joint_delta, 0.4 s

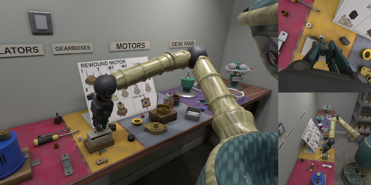R joints 134 51 58 125 -89 -79 88, 657 -234 99, 33 -16 -93, -35 -94 4, 19. Torso joints 553. Camera 175 270 518, 45 -82 -35, -87 -49 2

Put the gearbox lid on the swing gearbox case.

R492502501496504503495481
